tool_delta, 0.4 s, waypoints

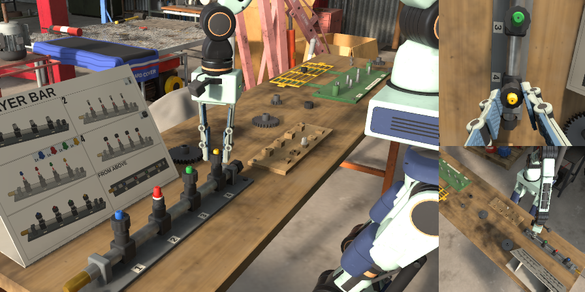R -4 417 894, 0 100 0, -97 0 24, 31. Base. Camera 528, 0 41 91, 100 -1 0

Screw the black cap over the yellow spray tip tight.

R499502502500500506512 B500500500
